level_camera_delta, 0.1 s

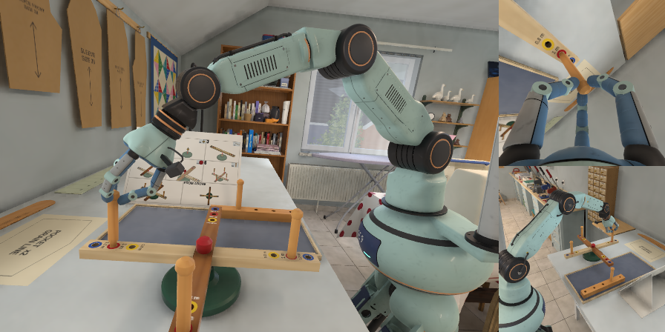R -236 172 428, -54 82 -17, -78 -57 -28, 17, tips 0 -13 145, 16 9 146, -15 10 146. Base. Camera 1212, 2 22 98, 100 -8 0

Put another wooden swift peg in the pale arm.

R500504500500500500485t500508496i481493490m519494490 B500500500
